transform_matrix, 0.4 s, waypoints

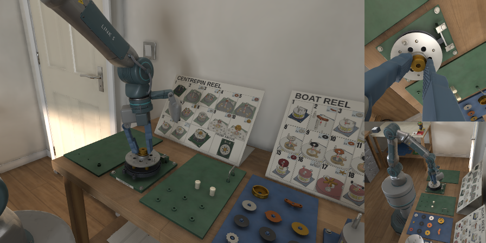R 228 -375 90, -3 -13 -99, -20 -97 13, 26. Base. Camera -368 -244 431, 86 -35 -37, -35 -93 7
matrix: 0.978 -0.205 -0.028 0.228 -0.207 -0.970 -0.131 -0.375 0.000 0.134 -0.991 0.090; gripper: 0.026
base: 0.000 0.000 0.000

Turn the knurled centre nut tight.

matrix: 0.824 -0.560 -0.081 0.224 -0.566 -0.816 -0.118 -0.372 0.000 0.143 -0.990 0.090; gripper: 0.024
